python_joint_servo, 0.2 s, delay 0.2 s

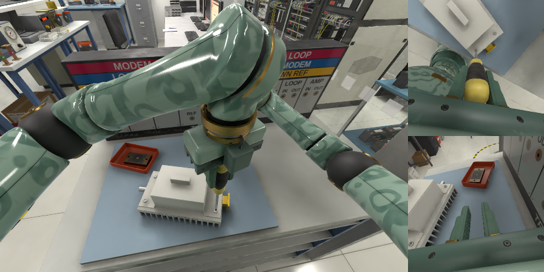R joints 64 26 -47 71 -98 90 86, 566 -56 127, -9 88 -46, 100 10 -1, 20. L joints 93 -3 -67 106 155 -152 -168, 326 -61 223, 0 0 -100, 33 -94 -1, 29. Torso joints 304. Base. Head -7 44. Camera 161 -10 493, 71 -9 -70, -12 -99 0
right.servo_j([1.115, 0.452, -0.814, 1.244, -1.704, 1.564, 1.497])
right.gripper.move(0.020)
left.servo_j([1.616, -0.060, -1.165, 1.856, 2.702, -2.657, -2.932])
left.gripper.move(0.029)
torso.move(0.304)
base.move(0.000, 0.000, 0.000)
head.move(-0.124, 0.770)

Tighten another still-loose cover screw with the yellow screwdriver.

right.servo_j([1.115, 0.453, -0.814, 1.245, -1.704, 1.563, 1.497])
left.servo_j([1.767, -0.006, -1.283, 1.854, 2.561, -2.318, -2.382])
left.gripper.move(0.000)
